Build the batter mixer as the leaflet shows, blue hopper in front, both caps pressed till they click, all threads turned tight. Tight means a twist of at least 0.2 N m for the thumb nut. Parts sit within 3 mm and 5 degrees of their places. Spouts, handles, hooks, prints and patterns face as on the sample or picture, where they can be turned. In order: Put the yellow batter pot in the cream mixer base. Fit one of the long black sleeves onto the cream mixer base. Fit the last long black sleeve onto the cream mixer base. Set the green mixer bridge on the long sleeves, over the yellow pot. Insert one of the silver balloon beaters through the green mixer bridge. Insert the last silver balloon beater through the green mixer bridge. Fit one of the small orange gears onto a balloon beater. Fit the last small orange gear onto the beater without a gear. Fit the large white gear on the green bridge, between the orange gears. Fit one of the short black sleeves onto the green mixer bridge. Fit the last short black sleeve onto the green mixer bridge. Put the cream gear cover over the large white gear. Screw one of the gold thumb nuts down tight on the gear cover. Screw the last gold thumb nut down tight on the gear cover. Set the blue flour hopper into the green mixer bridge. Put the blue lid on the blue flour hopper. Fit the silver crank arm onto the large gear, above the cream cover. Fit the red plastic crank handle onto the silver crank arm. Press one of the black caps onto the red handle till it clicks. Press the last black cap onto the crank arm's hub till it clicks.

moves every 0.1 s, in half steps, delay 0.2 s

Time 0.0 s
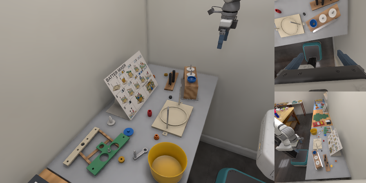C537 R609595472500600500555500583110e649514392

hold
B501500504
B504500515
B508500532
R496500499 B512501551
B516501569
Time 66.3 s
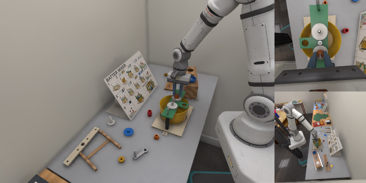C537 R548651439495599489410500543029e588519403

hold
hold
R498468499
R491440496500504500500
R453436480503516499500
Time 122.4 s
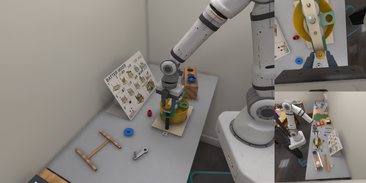C537 R531645408500600500592500460038e587516384

R500500500500386500500
R502500501500384500500
R502500501498384499500
R500498500498386499500
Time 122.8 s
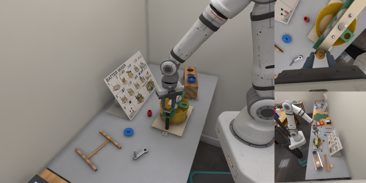C537 R531645408500600500591500542038e587516384

R500500500500386500500
R500500500500384500500
R500500500500384500500
R500500500500386500500
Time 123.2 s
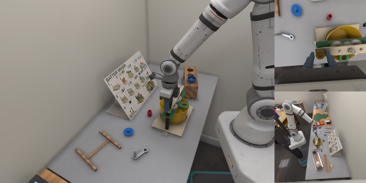C537 R531645408500600500518500598038e587516384

R500500500500386500500
R500498500500384500500
R500498500500384500500
R500500500500386500500
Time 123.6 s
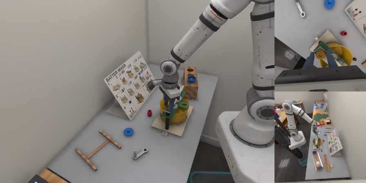C537 R531645408500600500438500579038e587516384

R500500500500386500500
R499500502500384500500
R500500500500384500500
R500500500500386500500
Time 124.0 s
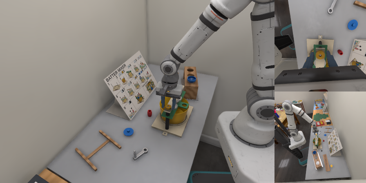C537 R531645409500600500400500506038e587516384

R500500500500386500500
R500500500500384500500
R500500500500392500484
R500500500500432500500
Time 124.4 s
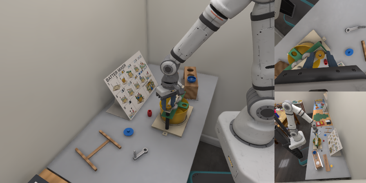C537 R531645408500600500422500437038e587516384

R500502500500482500500
R502502501500542500500
R502500501500590500500
R500500500500612500500
